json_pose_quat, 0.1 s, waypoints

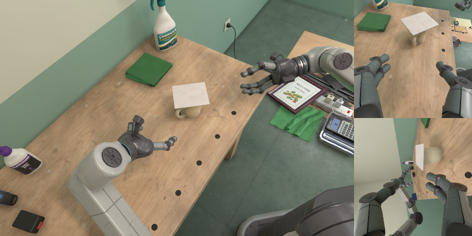R 543 202 162, 1 98 -20, 0 -20 -98, 54, tips 0 -36 146, 12 35 147, -12 35 147. L 431 511 135, 61 -44 -66, -59 -81 0, 98, tips 0 58 146, 12 -57 147, -12 -57 147. Camera 94 457 726, 54 -2 -84, -16 -99 -7
{"right": {"position": [0.543, 0.202, 0.162], "rotation": [0.633, -0.774, 0.004, -0.002], "gripper": 0.054, "thumb": [0.000, -0.036, 0.146], "index": [0.012, 0.035, 0.147], "middle": [-0.012, 0.035, 0.147]}, "left": {"position": [0.431, 0.511, 0.135], "rotation": [0.127, 0.865, -0.282, 0.394], "gripper": 0.098, "thumb": [0.000, 0.058, 0.146], "index": [0.012, -0.057, 0.147], "middle": [-0.012, -0.057, 0.147]}}

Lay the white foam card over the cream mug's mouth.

{"done": true}
